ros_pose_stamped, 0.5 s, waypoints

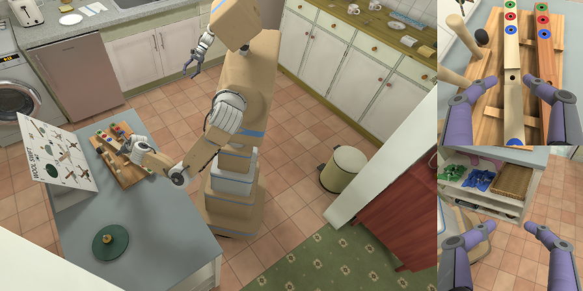R 373 -351 129, 36 68 -64, 88 -47 0, 41, tips 0 -29 146, 0 28 147. L 546 221 73, 63 -27 -72, -40 -92 -1, 37, tips 0 27 146, 0 -26 146. Base. Camera -73 858 1100, 12 -59 -80, -98 -22 1
right_pose: {position: {x: 0.3731, y: -0.3506, z: 0.1294}, orientation: {x: -0.777, y: -0.467, z: -0.361, w: 0.218}}
right_gripper: {position: 0.0409}
right_thumb: {thumb_x: 0.0000, thumb_y: -0.0290, thumb_z: 0.1457}
right_index: {index_x: 0.0000, index_y: 0.0285, index_z: 0.1465}
left_pose: {position: {x: 0.5464, y: 0.2214, z: 0.0733}, orientation: {x: 0.908, y: -0.191, z: 0.365, w: 0.074}}
left_gripper: {position: 0.0366}
left_thumb: {thumb_x: 0.0000, thumb_y: 0.0268, thumb_z: 0.1461}
left_index: {index_x: 0.0000, index_y: -0.0264, index_z: 0.1465}
base: {forward: 0.0000, left: 0.0000, turn_left: 0.000}

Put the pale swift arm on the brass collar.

right_pose: {position: {x: 0.3730, y: -0.3506, z: 0.1295}, orientation: {x: -0.777, y: -0.468, z: -0.361, w: 0.217}}
right_gripper: {position: 0.0414}
right_thumb: {thumb_x: 0.0000, thumb_y: -0.0293, thumb_z: 0.1458}
right_index: {index_x: 0.0000, index_y: 0.0288, index_z: 0.1466}
left_pose: {position: {x: 0.5580, y: 0.2131, z: 0.0292}, orientation: {x: 0.906, y: -0.194, z: 0.367, w: 0.078}}
left_thumb: {thumb_x: 0.0000, thumb_y: 0.0272, thumb_z: 0.1463}
left_index: {index_x: 0.0000, index_y: -0.0259, index_z: 0.1466}
